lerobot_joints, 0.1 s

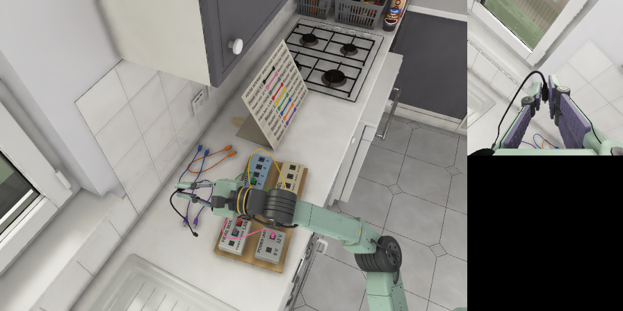R joints 72 111 -52 80 -98 53 -19, 861 -229 462, 98 1 -17, 12 -76 63, 11. Torso joints 612. Base. Camera 549 157 1197, 25 -56 -79, -94 -33 -6
{"j1.pos": 71.6, "j2.pos": 110.8, "j3.pos": -51.6, "j4.pos": 79.8, "j5.pos": -98.4, "j6.pos": 53.4, "j7.pos": -19.2, "grip.pos": 9, "t1.pos": 611.6, "forward.pos": 0.0, "left.pos": 0.0, "turn_left.pos": 0.0}

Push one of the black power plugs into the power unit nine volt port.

{"j1.pos": 71.5, "j2.pos": 110.8, "j3.pos": -51.6, "j4.pos": 79.8, "j5.pos": -98.4, "j6.pos": 53.4, "j7.pos": -19.2, "grip.pos": 0, "t1.pos": 611.6, "forward.pos": 0.1, "left.pos": -0.1, "turn_left.pos": 0.0}
